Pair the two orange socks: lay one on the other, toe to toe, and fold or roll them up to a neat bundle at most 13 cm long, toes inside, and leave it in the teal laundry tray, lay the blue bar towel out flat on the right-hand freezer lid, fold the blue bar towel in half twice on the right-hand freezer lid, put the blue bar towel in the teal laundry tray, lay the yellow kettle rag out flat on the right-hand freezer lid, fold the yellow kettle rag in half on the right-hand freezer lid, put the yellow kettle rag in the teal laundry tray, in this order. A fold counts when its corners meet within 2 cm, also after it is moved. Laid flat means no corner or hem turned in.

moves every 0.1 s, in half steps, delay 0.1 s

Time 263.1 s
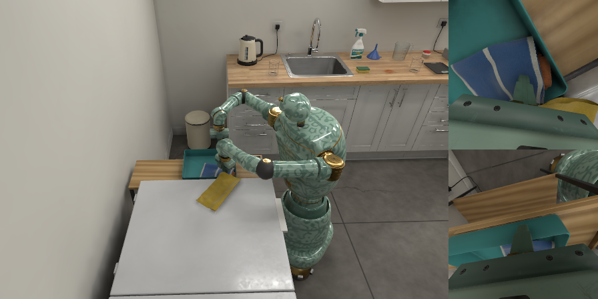C538 R487796627501597474600500502000e526746702 L496804581500599513569510428000e542739518

R501498498 L499500497
hold
hold
hold
hold
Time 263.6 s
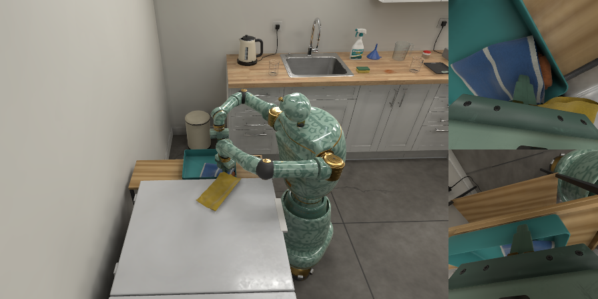C538 R487796627501597474600500502000e526746702 L495804581500599513569510428000e542739518

L502504501
L501506503
L501504509
L501502515
L501500520
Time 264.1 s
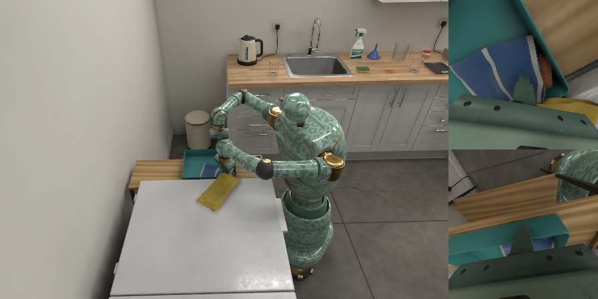C538 R487795627501597474600500502000e526746702 L495804582500599513569510428000e542739520

L501498520
L501498520
L501500520
hold
L500500504
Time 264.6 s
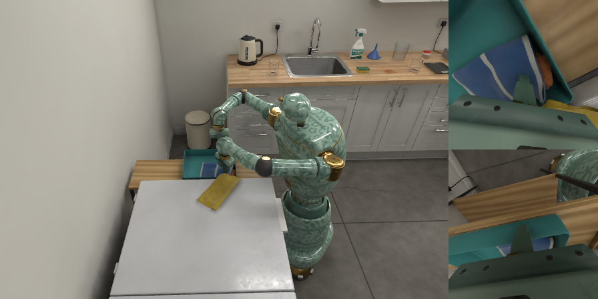C538 R487795627501597474600500502000e526746702 L496804587500599513569510428000e541740524

hold
hold
hold
hold
R497482503492500499500 L499484502
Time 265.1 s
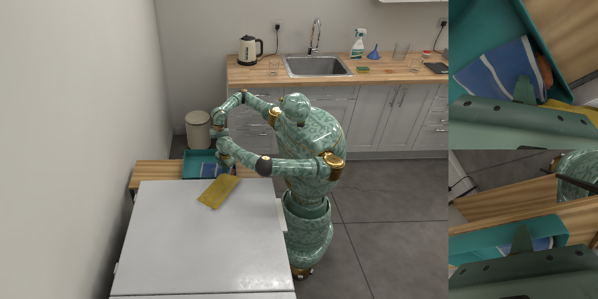C538 R487795627501597474600500502000e526746702 L495804587500599513569510428000e541739524

R493466506483500500500 L496466500
R490460505478500501500 L491454501
R485462501479500499500 L487450501
R482468496481500499500 L484452503
R483474494483500500500 L483456505
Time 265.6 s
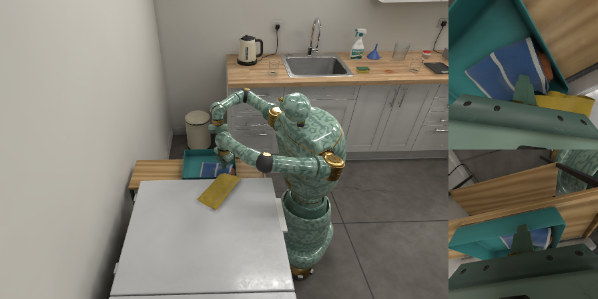C538 R484787628501592460600500503000e530745705 L493794587499599513569510428000e542734527

R489482494487500500500 L489468502
R495490496 L496484500
L498494499
hold
hold
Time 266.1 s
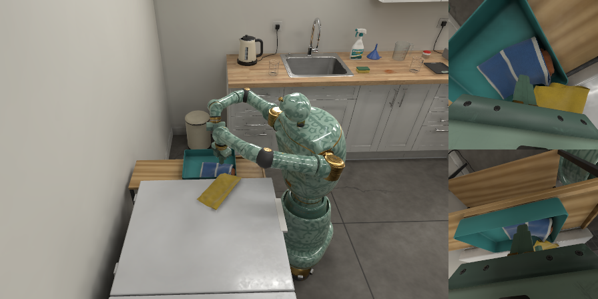C538 R482784627501588453600500503000e531745705 L491789588500599513569510428000e542731529

L505510470490498498500
L509520441479496499500
L507526445473494499500
L506530466471496498500
L504530484477498498500
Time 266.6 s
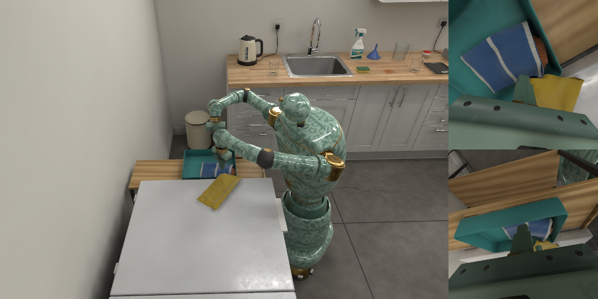C538 R482784627501588453600500503000e531745705 L492793578500600498571499430000e543730529

L503530492487500501500
L501526492493500502500
L503522491
L504516489
L505512487
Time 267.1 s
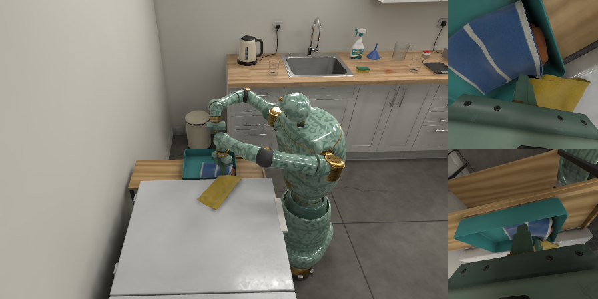C538 R482784627501588453600500503000e531745705 L492801576500599489571492430000e542733530

L503506491
L501500498
L498492510
L499488521
L497482526504500500500
